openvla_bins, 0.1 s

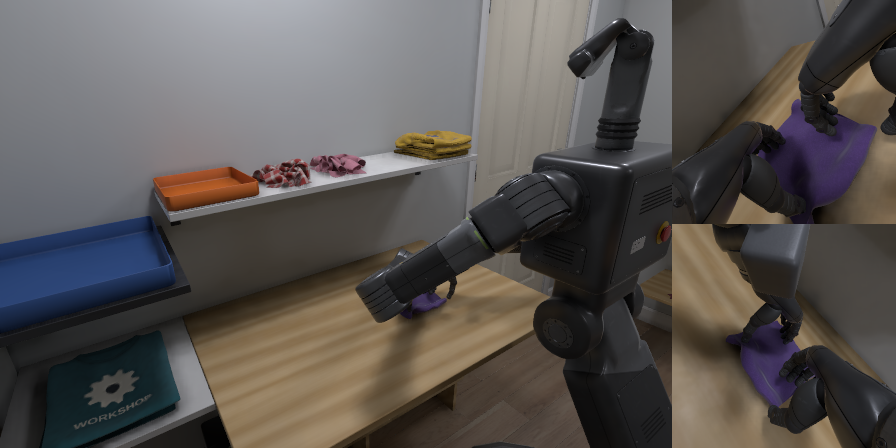R 345 227 1240, 1 95 30, -81 -17 56, 44, tips 15 17 124, 21 76 125, 4 76 125, -12 76 122, -28 79 109. L 233 251 1256, 11 92 39, 7 38 -92, 82, tips 15 2 124, 21 -95 125, 4 -95 125, -13 -95 122, -28 -97 106. Base. Camera 1493, -5 -94 -35

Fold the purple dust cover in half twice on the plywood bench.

128 128 128 128 128 128 118 128 128 128 128 128 128 128 128 128 128 128 128 128 128 128 128 130 129 128 128 128 218 128 128 128 128 128 128 128 128 128 128 128 128 128 128 128 128 128 128
